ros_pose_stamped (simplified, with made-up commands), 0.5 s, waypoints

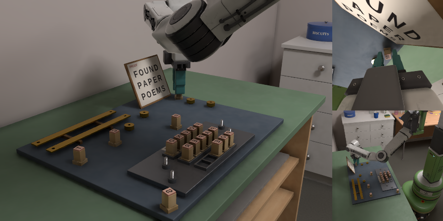R 789 -239 48, 0 -1 -100, 59 -81 1, 28. Base. Camera 335 718 385, 43 -83 -36, -89 -46 0
pose: {position: {x: 0.7895, y: -0.2390, z: 0.0480}, orientation: {x: 0.951, y: 0.309, z: -0.001, w: 0.004}}
gripper: {position: 0.0279}
base: {forward: 0.0000, left: 0.0000, turn_left: 0.000}

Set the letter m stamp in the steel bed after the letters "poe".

pose: {position: {x: 0.7897, y: -0.2391, z: 0.0480}, orientation: {x: 0.951, y: 0.309, z: -0.001, w: 0.004}}
gripper: {position: 0.0000}
base: {forward: 0.0000, left: 0.0001, turn_left: 0.000}
